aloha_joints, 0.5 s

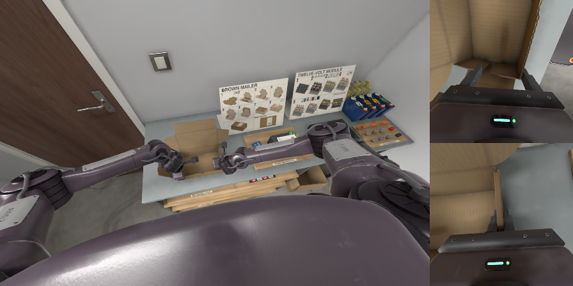R joints 54 37 -109 93 -15 -52 119, 465 -125 25, 54 -1 -84, -3 -100 0, 9. L joints 54 33 -92 95 -59 -42 50, 431 99 65, 24 0 -97, -97 0 -24, 86. Torso joints 882. Base. Head -12 58. Camera 123 -14 778, 52 -11 -85, -21 -98 0
[0.946, 0.579, -1.602, 1.652, -1.023, -0.737, 0.865, 0.78, 0.941, 0.638, -1.909, 1.627, -0.260, -0.914, 2.074, 0.09, 0.882, 0.000, 0.000, 0.000, -0.211, 1.012]

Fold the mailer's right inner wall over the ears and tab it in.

[0.936, 0.564, -1.611, 1.607, -0.986, -0.725, 0.828, 0.76, 0.944, 0.599, -1.998, 1.575, -0.098, -0.926, 2.021, 0.08, 0.882, 0.000, 0.000, 0.000, -0.210, 1.012]
